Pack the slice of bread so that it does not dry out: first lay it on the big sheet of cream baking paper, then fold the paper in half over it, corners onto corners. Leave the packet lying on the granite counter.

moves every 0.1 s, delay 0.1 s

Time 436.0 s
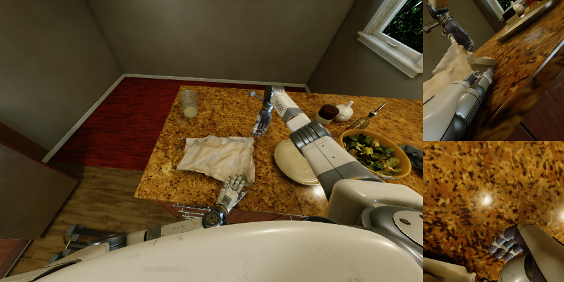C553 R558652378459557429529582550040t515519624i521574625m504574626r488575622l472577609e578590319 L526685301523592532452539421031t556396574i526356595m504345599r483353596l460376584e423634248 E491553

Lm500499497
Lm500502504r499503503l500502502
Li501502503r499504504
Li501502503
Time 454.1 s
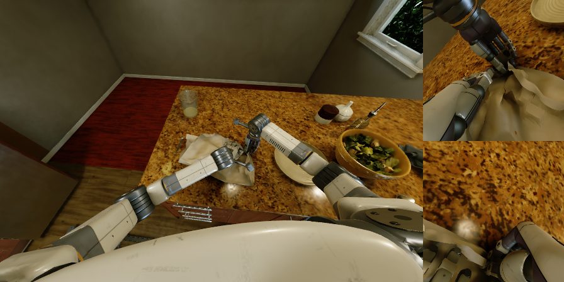C553 R547668359480588458537547580000t514541626i520550625m504548626r488547622l472549609e597610293 L523664339500600500461500408028t556396574i526359600m504347602r482355598l460377585e439623278 E491553

L501516502
L501516502501499500500e501502498
L501517502e501502498
L500517502500498500500e502502497
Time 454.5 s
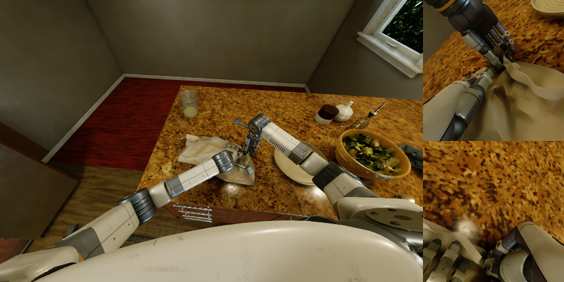C553 R547668359480588458537547580000t514541626i520550625m504548626r488547622l472549609e597610293 L523670339500600502463502407029t556396574i526359600m504346601r482355598l460377585e440623277 E491553

L495512503500498499500m501501501
L488508505500498499500
L483505507500498500500
L482503508500498500500i499497496m501501502
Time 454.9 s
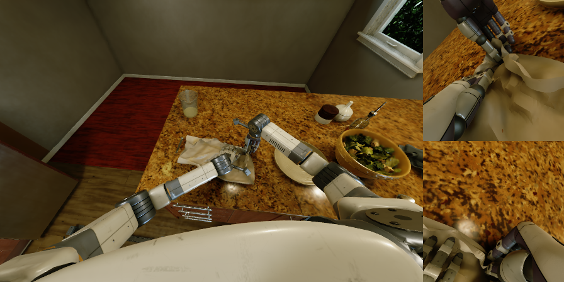C553 R546668360480588458537547580000t514541626i520550625m504548626r488547622l472549609e597610293 L521674340501600503465503406028t556396574i529359600m504346601r482355598l460377585e438624276 E491553

L480503508500497500500i497496495m501502502
L479504507i495496495
L480503507500497501500i497496494m499502502
L481503507500497501500i497497495m498500501r499500500
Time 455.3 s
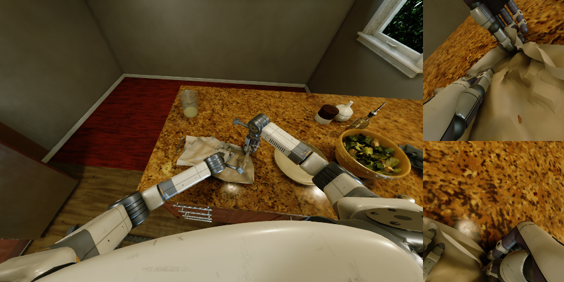C553 R546668360480588458537547580000t514541626i520550625m504548626r488547622l472549609e597610293 L513675343502600504467504406029t556396574i527357597m506347602r483355597l460377585e432624275 E491553

L482503506500497500500i500498496
L482502506500497500500i502499498
L482502506m497502501
L482502506499498500500
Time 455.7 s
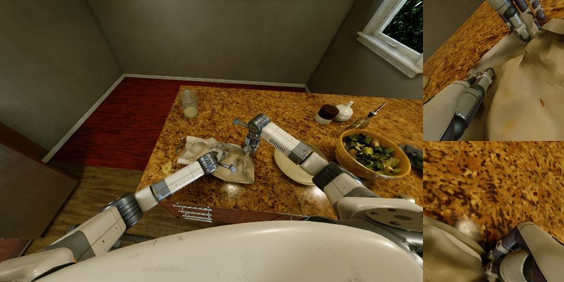C553 R547668360480588458537547580000t514541626i520550625m504548626r488547622l472549609e597610293 L505675345501600505471505405029t556396574i526357598m505347603r483355597l460377585e427624273 E491553

L482502506499497500500i500499498
L484502505500497500500m498502500e488497499
L490503503
L496502502m498500497
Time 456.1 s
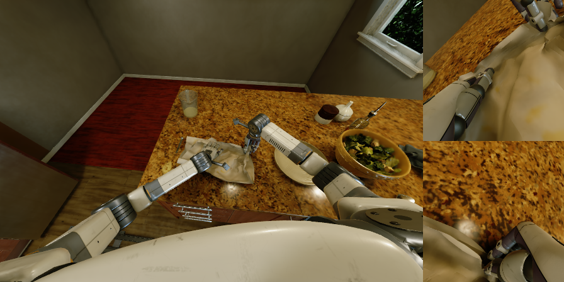C553 R547668360480588458537547580000t514541626i520550625m504548626r488547622l472549609e597610293 L498675347501600506474506404028t556396574i526358599m504348603r482355597l460377585e423624273 E491553

Li500497496
Lm499501500
Li500497497m500501502
Lm501501503
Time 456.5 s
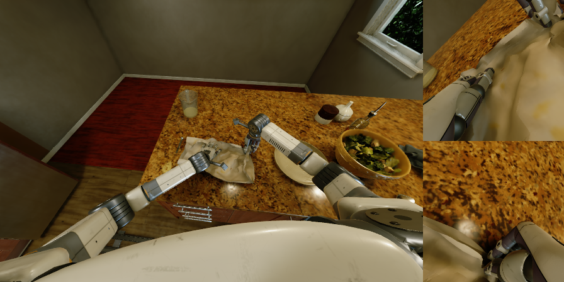C553 R547668359480588458537547580000t514541626i520550625m504548626r488547622l472549609e597610293 L498676347501600506474506404028t556396574i526358599m503348601r482355597l460377585e423624273 E491553

Lt499500501m502501503
Li501499498m502500502
Li500500499m501499500
Lt501501500i500501500
